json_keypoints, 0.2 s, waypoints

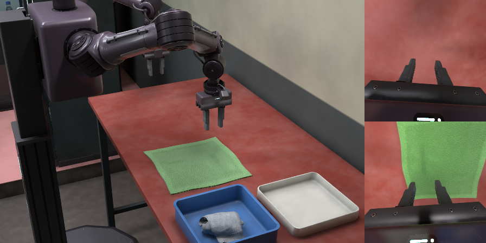R 454 -270 936, 0 0 -100, -100 0 0, 40. L 452 268 937, 0 0 -100, 100 1 0, 41. Base. Camera -209 -1557 1693, 35 82 -46, 92 -40 -2
{"right": {"points": [453.6, -269.6, 1056.1, 483.9, -269.9, 936.2, 423.8, -270.0, 936.0]}, "left": {"points": [452.1, 268.8, 1056.6, 482.4, 268.4, 936.6, 421.9, 268.0, 936.6]}, "base": [0.0, 0.0, 0.000]}

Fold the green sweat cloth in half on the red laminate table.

{"right": {"points": [452.9, -269.6, 1056.3, 483.3, -269.9, 936.4, 423.1, -270.0, 936.2]}, "left": {"points": [451.5, 268.9, 1056.8, 481.9, 268.5, 936.8, 421.4, 268.1, 936.8]}, "base": [-11.0, -48.9, 0.016]}
